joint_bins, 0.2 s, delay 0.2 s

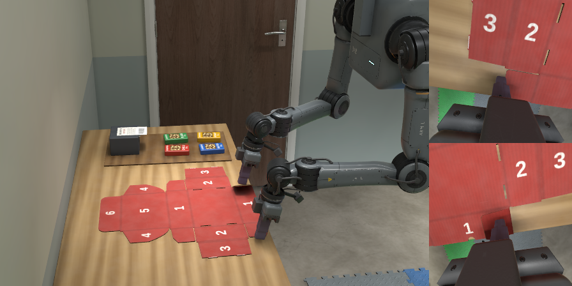R joints 0 7 -33 99 16 -84 18, 428 -90 41, 23 0 -97, 0 -100 0, 0. L joints -7 5 -11 100 -2 -80 14, 427 196 15, 22 1 -98, 0 -100 -1, 0. Torso joints 554. Base. Camera 753 1520 948, -13 -90 -42, -99 14 1

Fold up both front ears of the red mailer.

128 127 127 125 128 130 129 0 128 128 127 129 128 127 129 0 128 128 128 128
